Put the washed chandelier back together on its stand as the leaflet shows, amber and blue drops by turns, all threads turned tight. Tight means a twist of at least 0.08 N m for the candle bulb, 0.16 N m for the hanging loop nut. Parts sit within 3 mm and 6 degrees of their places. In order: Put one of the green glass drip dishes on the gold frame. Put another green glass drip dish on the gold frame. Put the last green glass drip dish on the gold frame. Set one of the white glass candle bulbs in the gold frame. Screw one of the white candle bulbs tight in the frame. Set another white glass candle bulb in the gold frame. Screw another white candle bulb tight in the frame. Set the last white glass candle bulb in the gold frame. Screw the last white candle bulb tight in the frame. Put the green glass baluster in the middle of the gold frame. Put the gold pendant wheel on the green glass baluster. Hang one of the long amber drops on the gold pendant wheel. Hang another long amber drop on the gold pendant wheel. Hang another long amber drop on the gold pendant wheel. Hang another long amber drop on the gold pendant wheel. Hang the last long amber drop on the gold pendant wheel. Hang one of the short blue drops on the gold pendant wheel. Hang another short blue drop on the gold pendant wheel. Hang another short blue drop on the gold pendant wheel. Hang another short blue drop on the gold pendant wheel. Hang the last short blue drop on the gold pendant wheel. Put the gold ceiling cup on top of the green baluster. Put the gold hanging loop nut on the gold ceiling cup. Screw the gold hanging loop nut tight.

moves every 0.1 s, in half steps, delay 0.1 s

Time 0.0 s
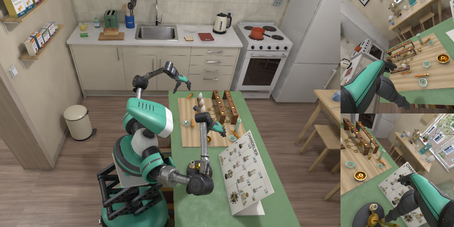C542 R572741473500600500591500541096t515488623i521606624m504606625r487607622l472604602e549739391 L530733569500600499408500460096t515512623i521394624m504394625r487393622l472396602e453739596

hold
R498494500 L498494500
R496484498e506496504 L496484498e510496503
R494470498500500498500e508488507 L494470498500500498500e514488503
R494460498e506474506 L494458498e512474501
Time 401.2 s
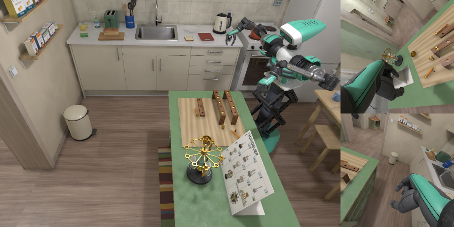C542 R642721736497597474401500513016t515525625i515568625m506544574r490540566l479538559e724711800 L658721551506595469597502526019t515477625i516430626m507457574r490460566l478461559e763693555

B513518473
B507510484
hold
hold
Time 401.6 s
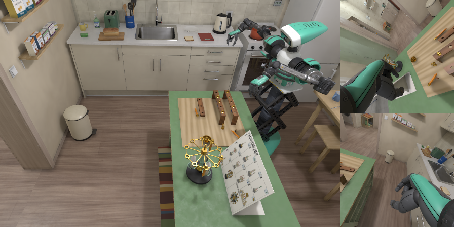C542 R644721736495597474402500520016t515525625i515568625m506544574r490540566l479538559e733711792 L648721550504595468598502519019t515477625i516430626m507457574r490460566l478461559e750693545

hold
hold
hold
L484502496506498501500
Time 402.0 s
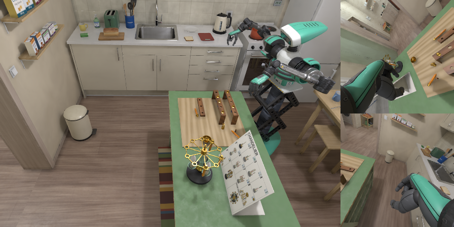C542 R644721737495597474402500520016t515525625i515568625m506544574r490540566l479538559e733711792 L648721551504595468598502519019t515477625i516430626m507457574r490460566l478461559e750693545

L470504499510498501500
L454514498518496504500
L447530489523494506500
L448552477529492507500
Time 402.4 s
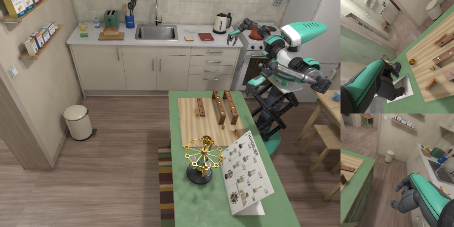C542 R644721737495596474402500520016t515525625i515568625m506544574r490540566l479538559e732711792 L640724550503598479597502522019t515477625i516430626m507457574r490460566l478461559e744694546

L455570467533490509500
L470584461537488512500
L482588458539488512500e511538489
L496590457537488512500
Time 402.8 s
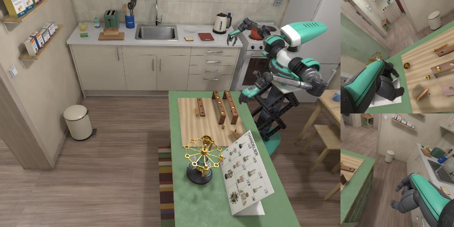C542 R644721737495597474402500520016t515525625i515568625m506544574r490540566l479538559e732711792 L633740544498600504595501530019t515477625i516430626m507457574r490460566l478461559e742701545

L504590456537488514500
L510594457537488516500
L516594455537488516500
L522596456537488516500
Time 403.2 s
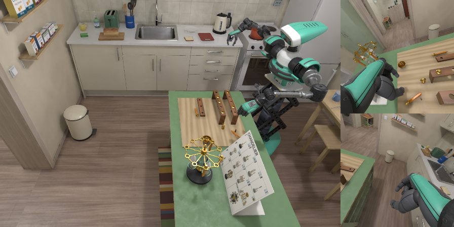C542 R644721737495596474402500520016t515525625i515568625m506544574r490540566l479538559e732711792 L634758536487595528593501538019t515477625i516430626m507457574r490460566l478461559e747710543

L526598456537488516500
L530600459536488518500
L534602457534488517500
L538602456531490515500
